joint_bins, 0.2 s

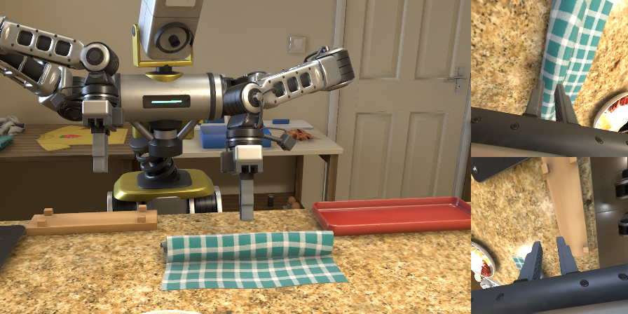R joints 139 41 -118 125 -76 73 -8, 388 -150 132, 33 -3 -94, -94 10 -34, 24. L joints 113 30 -109 95 92 -70 -32, 530 110 72, 34 -4 -94, 93 -10 35, 18. Torso joints 371. Base. Camera 1312 -84 415, -94 20 -28, 21 98 2

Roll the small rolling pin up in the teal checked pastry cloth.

128 128 128 128 128 128 128 56 127 130 127 132 126 129 130 41 128 128 128 128
